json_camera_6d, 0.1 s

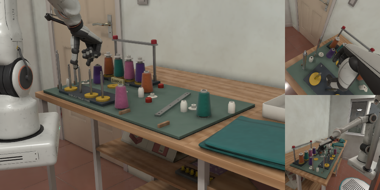R -265 -132 1685, -9 94 32, 51 -23 83, 39, tips 21 25 168, 21 108 169, 9 62 106, -14 57 94, -30 56 85. Base. Camera 466, -3 -96 -28
{"arm": {"position": [-0.265, -0.132, 1.685], "rotation": [-0.855, -0.239, 0.461, 0.511, -0.230, 0.828], "gripper": 0.039, "thumb": [0.021, 0.025, 0.168], "index": [0.021, 0.108, 0.169], "middle": [0.009, 0.062, 0.106], "ring": [-0.014, 0.057, 0.094], "little": [-0.030, 0.056, 0.085]}, "base": [0.000, 0.000, 0.000]}

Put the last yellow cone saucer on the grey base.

{"arm": {"position": [-0.247, -0.127, 1.692], "rotation": [-0.751, -0.276, 0.600, 0.656, -0.209, 0.725], "gripper": 0.039, "thumb": [0.021, 0.025, 0.168], "index": [0.022, 0.108, 0.170], "middle": [0.009, 0.062, 0.105], "ring": [-0.014, 0.057, 0.093], "little": [-0.030, 0.056, 0.085]}, "base": [0.000, 0.000, 0.000]}
